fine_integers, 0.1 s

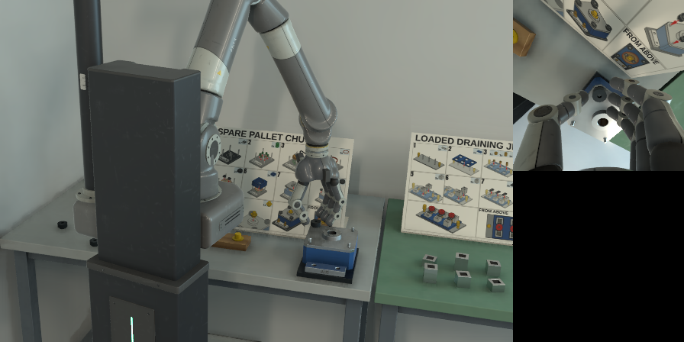R 438 -166 856, 3 -3 -100, 74 -67 4, 34, tips 0 -30 176, 30 28 178, 0 28 178, -30 27 178. Base. Camera -1125 -732 1575, 85 41 -34, 44 -90 3
43792,-16559,85572,28334,12673,193,3429,0,-2995,17610,3034,2763,17804,0,2764,17822,-3034,2714,17777,0,0,0

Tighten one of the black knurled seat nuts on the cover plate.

43743,-16734,85662,24503,19212,226,3486,0,-3008,17604,3034,2771,17798,0,2803,17813,-3034,2681,17847,6,-3,-1
